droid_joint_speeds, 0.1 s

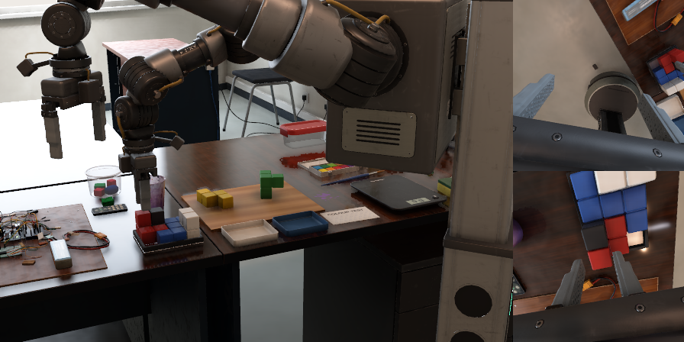R joints 91 -18 -128 44 -62 27 -69, 605 25 94, 0 0 -100, -74 68 0, 38. L joints 121 29 -123 94 -72 26 151, 560 273 303, 0 0 -100, 0 -100 0, 110. Torso joints 736. Base. Camera -187 1159 621, 39 -86 -32, -91 -41 -1

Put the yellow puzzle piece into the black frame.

[0.19, 0.69, 0.53, 0.97, -0.22, -0.56, 0.67, 0.66, 0.00, -0.01, 0.00, -0.01, 0.00, 0.00, 0.00, 0.00, 0.000, 0.000, 0.000, 0.00]
